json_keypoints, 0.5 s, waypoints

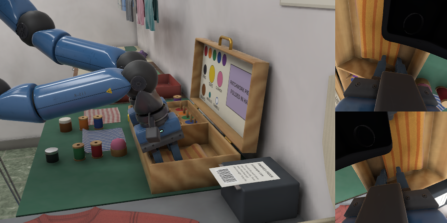R 595 -306 789, 27 0 -96, 96 0 27, 29. L 594 -179 790, 28 0 -96, -96 0 -28, 29. Base. Camera 453 -1056 1177, 17 94 -31, 98 -19 -3
{"right": {"points": [562.2, -305.5, 904.9, 571.3, -305.6, 782.8, 618.4, -305.4, 796.1]}, "left": {"points": [560.3, -179.1, 904.9, 570.1, -179.5, 782.8, 617.1, -179.3, 796.4]}, "base": [0.0, 0.0, 0.000]}

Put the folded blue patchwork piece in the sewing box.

{"right": {"points": [562.5, -305.0, 946.1, 568.2, -305.5, 823.8, 615.8, -305.3, 835.8]}, "left": {"points": [561.0, -179.3, 946.3, 566.6, -179.3, 823.9, 614.1, -179.1, 835.9]}, "base": [0.0, 0.2, 0.000]}
